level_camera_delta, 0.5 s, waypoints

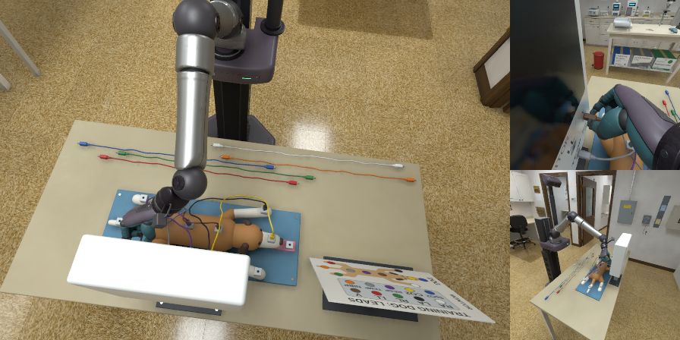R -245 811 173, -11 81 -58, -98 0 19, 1, tips 15 36 123, 17 58 126, 7 46 62, -10 43 55, -22 42 50. Base. Camera 1079, 5 90 44, 100 -5 0

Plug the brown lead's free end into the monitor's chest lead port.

R499500501500501499508t500493501i500506500m500500499r500499500l500500500 B500500500
